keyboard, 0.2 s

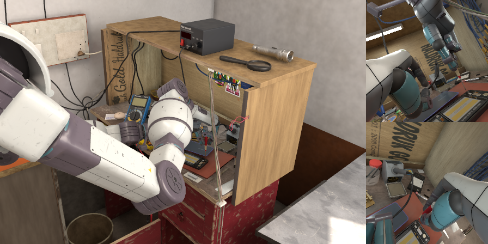R 110 730 1210, 7 100 6, 99 -6 -8, 0, tips 22 43 153, 25 69 155, 9 56 79. L 44 764 1286, 73 65 21, -57 75 -34, 0, tips 24 -45 133, 27 -72 136, 9 -54 92. Base. Camera 1592, 1 47 88, 100 -3 0

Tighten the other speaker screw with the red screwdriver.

R> d2 w1 q22
